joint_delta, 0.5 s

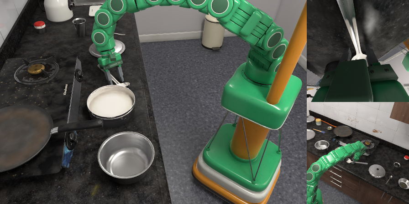R joints -61 19 20 11 -6 29 47, 576 456 17, -33 10 -94, -30 -95 0, 46. Camera -126 1096 750, 44 -58 -68, -80 -60 0

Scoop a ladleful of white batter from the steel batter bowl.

R500500498500497500504454
